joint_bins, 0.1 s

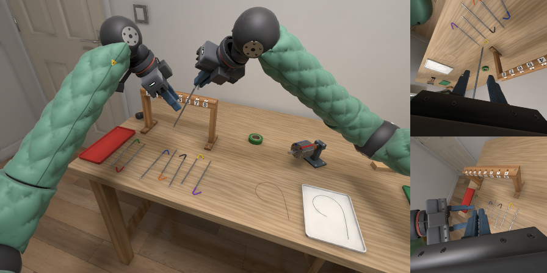R joints 69 18 -54 115 42 -94 -99, 764 110 341, 65 35 -68, 4 -91 -42, 4. L joints 55 37 -31 106 -94 99 140, 784 175 278, 9 -56 -82, 99 -3 13, 40. Torso joints 615. Camera 221 248 552, 79 -23 -57, -25 -97 5

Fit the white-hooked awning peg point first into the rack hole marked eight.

130 128 129 123 131 128 120 1 132 126 126 122 126 129 117 186 129
